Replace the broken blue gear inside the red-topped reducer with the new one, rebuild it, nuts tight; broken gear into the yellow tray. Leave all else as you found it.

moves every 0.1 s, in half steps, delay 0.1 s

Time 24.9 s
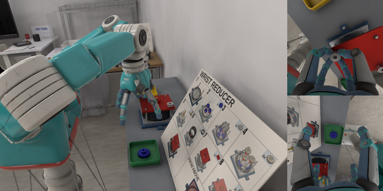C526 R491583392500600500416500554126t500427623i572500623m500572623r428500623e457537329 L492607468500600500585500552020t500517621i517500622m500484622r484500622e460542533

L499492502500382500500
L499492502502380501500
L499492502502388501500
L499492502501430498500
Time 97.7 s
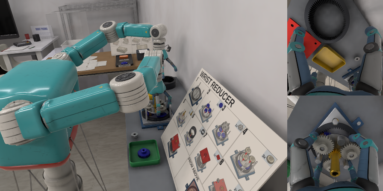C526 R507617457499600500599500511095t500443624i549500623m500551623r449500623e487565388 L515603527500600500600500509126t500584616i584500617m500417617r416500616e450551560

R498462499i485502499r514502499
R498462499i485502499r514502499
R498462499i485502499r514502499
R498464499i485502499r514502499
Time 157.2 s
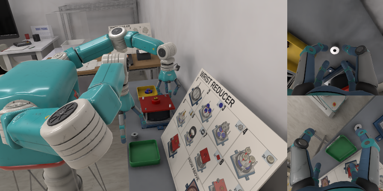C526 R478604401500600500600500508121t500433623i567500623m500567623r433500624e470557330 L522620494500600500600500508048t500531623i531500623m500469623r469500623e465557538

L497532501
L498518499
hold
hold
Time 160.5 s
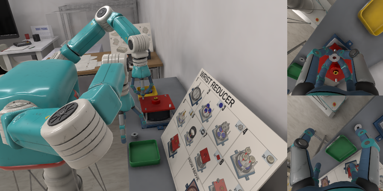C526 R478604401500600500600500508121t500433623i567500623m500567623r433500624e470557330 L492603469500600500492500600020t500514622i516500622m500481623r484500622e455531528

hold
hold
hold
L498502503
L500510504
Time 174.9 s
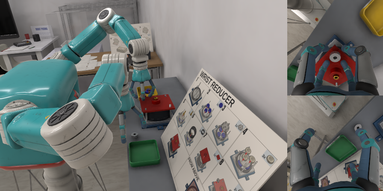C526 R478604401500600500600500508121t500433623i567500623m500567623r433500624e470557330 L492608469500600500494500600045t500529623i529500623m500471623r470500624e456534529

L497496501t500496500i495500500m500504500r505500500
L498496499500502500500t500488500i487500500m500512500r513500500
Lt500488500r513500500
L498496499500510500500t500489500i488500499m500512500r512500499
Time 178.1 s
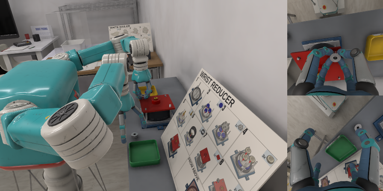C526 R478604401500600500600500508121t500433623i567500623m500567623r433500624e470557330 L492608468500600500439500579020t500517622i516500622m500483622r483500623e468565536

Li470501479m499530478r532501477
Li470501479r532501477
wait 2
L498492499
L498490499
hold
Lt500476484i467501474m499533474r536501472
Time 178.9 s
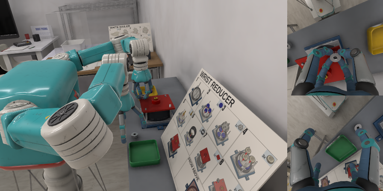C526 R478604401500600500600500508121t500433623i567500623m500567623r433500624e470557330 L492608468500600500448500586020t500517622i516500622m500483622r483500623e468565536

Lt500473481i464501469m499536469r538501467
Lt500471477i461501464m499539464r541501462
Lt500484491i476501486m500524486r525501485
Lt500501500i500500501m500500501r500500501
Lt500502500i501500500m500499500r499500500
L498492499500498500500t500502500i502500500m500497500r498500500
L498496499500472500500t500503500i503500499m500497499r497500499
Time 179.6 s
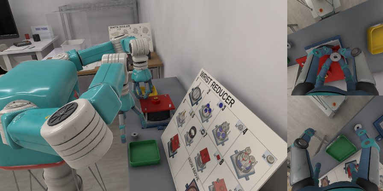C526 R478604401500600500600500508121t500433623i567500623m500567623r433500624e470557330 L492607468500600500448500586025t500520623i518500624m500481623r480500624e468565536

L497498501500426500500t500508500i509500499m500492500r492500499
L497498501502394501500t500510500i510500499m500491500r491500499e497480498
L497498501502384501500t500506500i508500500r493500500
L498498499501382498500
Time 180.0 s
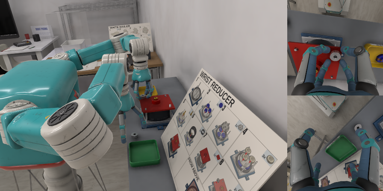C526 R478604401500600500600500508121t500433623i567500623m500567623r433500624e470557330 L492607468500600500406500533042t500529623i527500622m500473623r472500623e467561536

L497498501501380498500i502500501
L497498501500380500500
L497498501500380500500
L499496502500380500500e493476500
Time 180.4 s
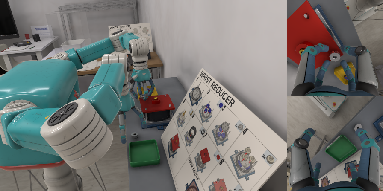C526 R478604401500600500600500508121t500433623i567500623m500567623r433500624e470557330 L492607468500600500410500457044t500529623i529500623m500472623r471500623e466559536

L500496500500382500500
L498496499500382500500
L497498501500380500500
L497498501500380500500
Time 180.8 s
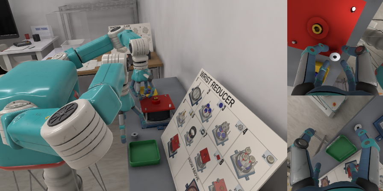C526 R478604401500600500600500508121t500433623i567500623m500567623r433500624e470557330 L492607468500600500477500403044t500529623i529500623m500471623r471500623e465555536

L498498499500380500500
L498496499501382498500
L497496501501382498500e491474495
L497498501500380500500
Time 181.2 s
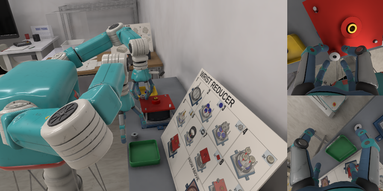C526 R478604401500600500600500508121t500433623i567500623m500567623r433500624e470557330 L492607468500600500569500428044t500529623i529500623m500471623r471500623e463550535

L498498499500380500500
L500496500500380500500e491474492
L498496499500380500500
L497496501500382500500
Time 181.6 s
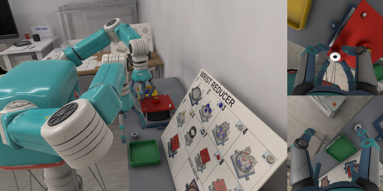C526 R478604401500600500600500508121t500433623i567500623m500567623r433500624e470557330 L492607468500600500600500498044t500529623i529500623m500471623r471500623e462546534

L497498501500382500500
L500498500500380500500e487470487
L498496499500380500500
L498496499500382500500
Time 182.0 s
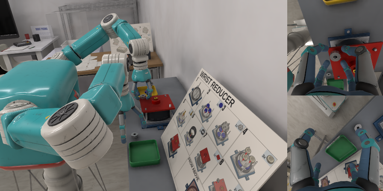C526 R478604401500600500600500508121t500433623i567500623m500567623r433500624e470557330 L492607468500600500555500584044t500529623i529500623m500471623r471500623e459538531

L497498501500382500500
L497498501500406500500
L498496499500454500500
hold
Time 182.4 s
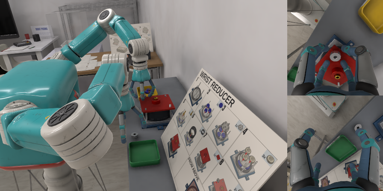C526 R478604401500600500600500508121t500433623i567500623m500567623r433500624e470557330 L492607468500600500495500600044t500529623i529500623m500471623r471500623e457534529

hold
hold
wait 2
L499500502
hold
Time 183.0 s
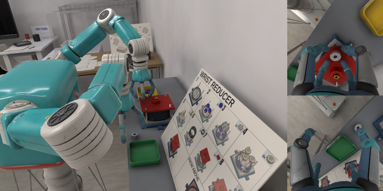C526 R478604401500600500600500508121t500433623i567500623m500567623r433500624e470557330 L492607468500600500494500600044t500529623i529500623m500471623r471500623e457534529

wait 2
L497498501t500493501i491500500m500507501r508500500
Lt500489501i488500500m500511501r512500500
Lt500489500i487500500m500512500r512500500
L498498499500510500500t500495499i494500498m500506498r505500498
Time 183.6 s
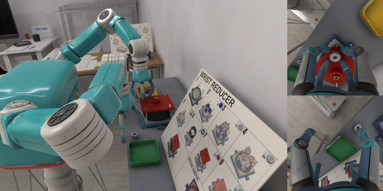C526 R478604401500600500600500508121t500433623i567500623m500567623r433500624e470557330 L492608469500600500494500600034t500523624i524500624m500476624r476500623e457534529

L498498499500550500500t500486493i479500489m500521489r520500490
L497498501500592500500t500476485i467500476m500534476r534500476
L497496501500614500500m500532477r533500477
L497496498500618500500i470500479m500531478r532500478
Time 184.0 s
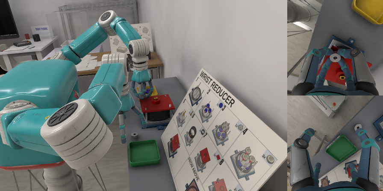C526 R478604401500600500600500508121t500433623i567500623m500567623r433500624e470557330 L492608469500600500529500596021t500517622i516500622m500482622r482500622e458537531

L497496498500618500500t500479486
L496494500500620500500t500476483i467500474m500534474r535500473e508520510
L496494500500620500500t500473481i464500470m500537470r538500469
L496496500500620500500t500471478i461500465m500540465r540500464
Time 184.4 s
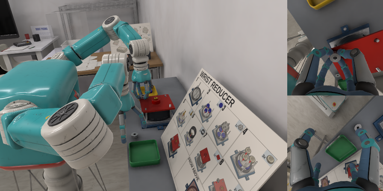C526 R478604401500600500600500508121t500433623i567500623m500567623r433500624e470557330 L492608469500600500593500538020t500516622i516500622m500483622r482500622e461543533

L496494500500620500500
L496494500500620500500
L496494500500620500500m500539465
L496494500500620500500
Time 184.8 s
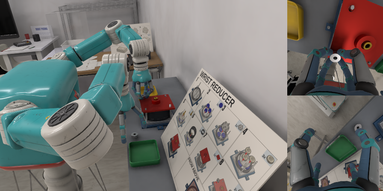C526 R478604401500600500600500508121t500433623i567500623m500567623r433500624e470557330 L492608469500600501587500451020t500516622i516500622m500483622r483500622e463549535

L496494500500620500500e505516503
L496494500500620500500
L494494501500620500500
L494494501499620502500
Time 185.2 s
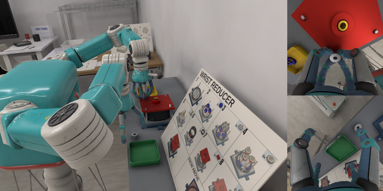C526 R478604401500600500600500508121t500433623i567500623m500567623r433500624e470557330 L492608468500600501517500401020t500516622i516500622m500483622r483500622e465553536

L494494501499618502500
L494494501500618500500
L494494501500620500500e503514502
L497494501500620500500
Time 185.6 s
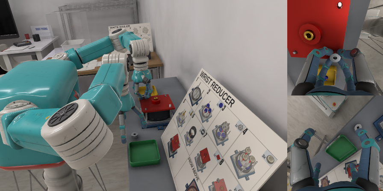C526 R478604401500600500600500508121t500433623i567500623m500567623r433500624e470557330 L492608468500600500434500425020t500516622i516500622m500483622r483500622e466558536

L497494501500620500500
L497494501500620500500
L497494501500620500500t500473480i463500469m500537469r538500468
L497494501500620500500t500478486i469500478m499532478r532500477
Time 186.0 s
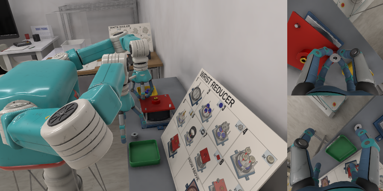C526 R478604401500600500600500508121t500433623i567500623m500567623r433500624e470557330 L492608468500600500400500504020t500516622i516500622m500483622r483500622e467562536

L497494501500620500500t500479486i470500479m499530479r531500478e501508503
L498494499500612500500
L498494499500570500500m499531479
hold
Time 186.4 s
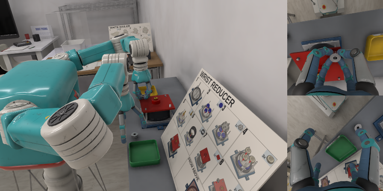C526 R478604401500600500600500508121t500433623i567500623m500567623r433500624e470557330 L492608469500600501444499583020t500516622i516500622m500483622r483500622e468565536

L498494499500504500500
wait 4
Lt500488494i483500491m500517491r517500491
Lt500499500i499500500m500501500r501500500
Lt500501500i501500500m500499500r499500500
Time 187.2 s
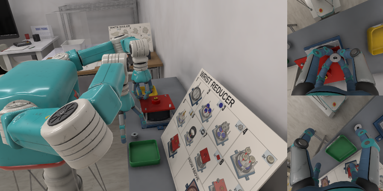C526 R478604401500600500600500508121t500433623i567500623m500567623r433500624e470557330 L492608469500600500448500586021t500517622i516500622m500483622r482500622e468565536

L498496499500492500500t500502500i502500500m500498500r498500500
L498496499500452500500t500503499i503500499m500497499r497500499
L497496501500412500500t500508500i509500500m500492500r493500500
L497498501500394500500t500510500i510500500m500491500r492500500
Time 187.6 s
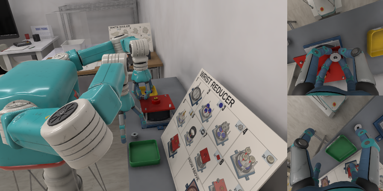C526 R478604401500600500600500508121t500433623i567500623m500567623r433500624e470557330 L492608468500600500436500577027t500520623i519500623m500480623r479500623e468564536

L497498501500390500500t500507501
L499498502500388500500e496480500
L497498501500386500500
L498496499500386500500
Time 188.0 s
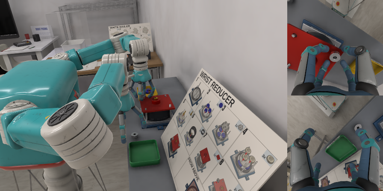C526 R478604401500600500600500508121t500433623i567500623m500567623r433500624e470557330 L492608469500600500400500506044t500529623i528500623m500472623r472500623e467561536

L498498499500388500500
L498498499500388500500
L497498501502388501500
L499496502502388501500
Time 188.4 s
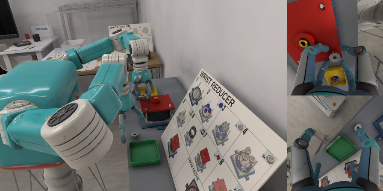C526 R478604401500600500600500508121t500433623i567500623m500567623r433500624e470557330 L492608468500600500437500423044t500529623i529500623m500471623r471500623e466557536

L498496499501388498500e494478499
L497498501501388498500
L497496501500388500500
L498498499500388500500
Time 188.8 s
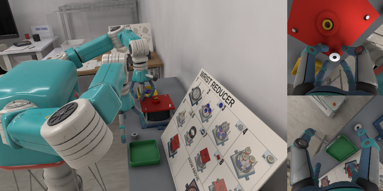C526 R478604401500600500600500508121t500433623i567500623m500567623r433500624e470557330 L492608468500600501505501400044t500529623i529500623m500471623r471500623e465554536

L500498500500396500500e492478498
L498496499500434500500
hold
L497498501500496500500
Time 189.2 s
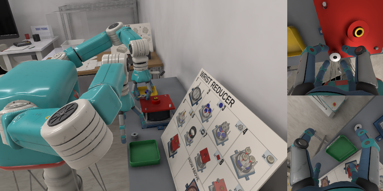C526 R478604401500600500600500508121t500433623i567500623m500567623r433500624e470557330 L492608468500600500568500427044t500529623i529500623m500471623r471500623e464550535

hold
hold
L498496499t500495500i497500501m500503501r503500501
Lt500488500i489500501m500511501r511500501
L498496499501502498500t500488500i489500500r511500500
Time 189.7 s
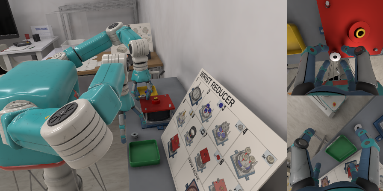C526 R478604401500600500600500508121t500433623i567500623m500567623r433500624e470557330 L492608468500600500569500428041t500526623i528500623m500472623r472500623e463550535

L500496500501510498500i487500500m500512500r512500500
L498496499500546500500t500499499i494500499m500507499r507500499
L497498501500586500500t500493497i491500496m500509496r508500496
L497498501500608500500t500482490i477500486m500523486r522500486
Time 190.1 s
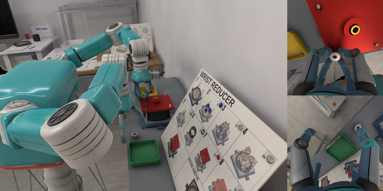C526 R478604401500600500600500508121t500433623i567500623m500567623r433500624e470557330 L492608468500600500550500414024t500519624i519500624m500482624r482500624e464551535

L498498499500612500500t500475485i468500477m500532477r531500477
L498496499500612500500t500475484i467500476m500532476r531500477
L498496499500612500500i468500477
L498496499500612500500m500532477e502512504
